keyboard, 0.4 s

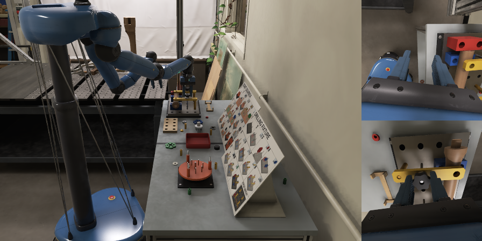R 42 665 1880, 0 100 0, -99 0 -12, 35. L -169 667 2067, 14 98 14, 97 -11 -20, 46. Base. Camera 798, 0 41 91, 100 0 0

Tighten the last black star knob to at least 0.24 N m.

R> e50 x9
